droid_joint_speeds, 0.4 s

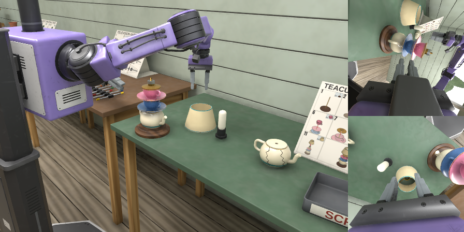R joints 127 53 47 93 -40 -94 26, 535 -329 227, 0 1 -100, -52 86 1, 46. L joints 69 62 92 119 123 33 -164, 433 30 186, 8 -91 -40, 4 -39 92, 14. Torso joints 696. Base. Camera -458 -942 594, 74 55 -40, 60 -80 0

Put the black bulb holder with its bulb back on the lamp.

[-0.54, 0.07, 0.28, -0.57, -0.20, 0.07, -2.01, 0.51, 0.00, 0.00, 0.00, 0.00, 0.00, 0.00, 0.00, 0.85, 0.000, 0.000, 0.000, 0.000]
